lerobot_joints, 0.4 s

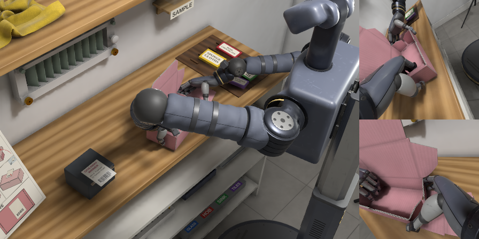R joints 12 45 -38 110 54 -29 52, 481 -95 898, -1 79 -61, 100 1 0, 96, tips 13 -17 120, 21 114 120, 4 113 122, -12 106 121, -27 104 103. L joints 106 29 -148 99 -10 19 86, 466 111 891, 0 0 -100, -2 100 0, 9, tips 16 -38 122, 22 -61 125, 4 -61 125, -12 -62 121, -28 -60 109. Torso joints 758. Base. Camera -165 1223 2268, 33 -63 -70, -87 -50 5
{"right_j1.pos": 11.5, "right_j2.pos": 45.0, "right_j3.pos": -37.7, "right_j4.pos": 110.2, "right_j5.pos": 53.5, "right_j6.pos": -29.5, "right_j7.pos": 51.7, "right_grip.pos": 100, "right_thumb_x.pos": 13.1, "right_thumb_y.pos": -16.9, "right_thumb_z.pos": 119.9, "right_index_x.pos": 20.8, "right_index_y.pos": 113.8, "right_index_z.pos": 119.7, "right_middle_x.pos": 4.3, "right_middle_y.pos": 112.8, "right_middle_z.pos": 122.2, "right_ring_x.pos": -12.5, "right_ring_y.pos": 106.4, "right_ring_z.pos": 121.3, "right_little_x.pos": -27.3, "right_little_y.pos": 103.6, "right_little_z.pos": 102.6, "left_j1.pos": 106.0, "left_j2.pos": 29.0, "left_j3.pos": -147.6, "left_j4.pos": 99.5, "left_j5.pos": -10.2, "left_j6.pos": 19.3, "left_j7.pos": 86.3, "left_grip.pos": 9, "left_thumb_x.pos": 16.0, "left_thumb_y.pos": -37.5, "left_thumb_z.pos": 122.2, "left_index_x.pos": 22.4, "left_index_y.pos": -60.7, "left_index_z.pos": 125.2, "left_middle_x.pos": 4.5, "left_middle_y.pos": -61.4, "left_middle_z.pos": 124.9, "left_ring_x.pos": -12.3, "left_ring_y.pos": -61.6, "left_ring_z.pos": 120.6, "left_little_x.pos": -27.5, "left_little_y.pos": -59.9, "left_little_z.pos": 109.3, "t1.pos": 758.0, "forward.pos": 0.0, "left.pos": 0.0, "turn_left.pos": 0.0}

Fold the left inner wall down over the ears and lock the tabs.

{"right_j1.pos": 11.7, "right_j2.pos": 44.8, "right_j3.pos": -38.0, "right_j4.pos": 110.1, "right_j5.pos": 53.6, "right_j6.pos": -29.5, "right_j7.pos": 51.4, "right_grip.pos": 100, "right_thumb_x.pos": 14.1, "right_thumb_y.pos": -14.9, "right_thumb_z.pos": 119.9, "right_index_x.pos": 21.7, "right_index_y.pos": 107.8, "right_index_z.pos": 120.7, "right_middle_x.pos": 3.8, "right_middle_y.pos": 112.5, "right_middle_z.pos": 122.3, "right_ring_x.pos": -12.4, "right_ring_y.pos": 106.3, "right_ring_z.pos": 121.3, "right_little_x.pos": -27.3, "right_little_y.pos": 103.7, "right_little_z.pos": 102.7, "left_j1.pos": 104.0, "left_j2.pos": 28.9, "left_j3.pos": -146.8, "left_j4.pos": 98.4, "left_j5.pos": -10.3, "left_j6.pos": 18.9, "left_j7.pos": 85.5, "left_grip.pos": 0, "left_thumb_x.pos": 20.2, "left_thumb_y.pos": -69.7, "left_thumb_z.pos": 105.1, "left_index_x.pos": 19.7, "left_index_y.pos": -38.5, "left_index_z.pos": 115.1, "left_middle_x.pos": 4.5, "left_middle_y.pos": -52.2, "left_middle_z.pos": 119.8, "left_ring_x.pos": -12.2, "left_ring_y.pos": -59.4, "left_ring_z.pos": 119.8, "left_little_x.pos": -26.5, "left_little_y.pos": -57.7, "left_little_z.pos": 108.2, "t1.pos": 758.0, "forward.pos": 0.1, "left.pos": 0.0, "turn_left.pos": 0.0}
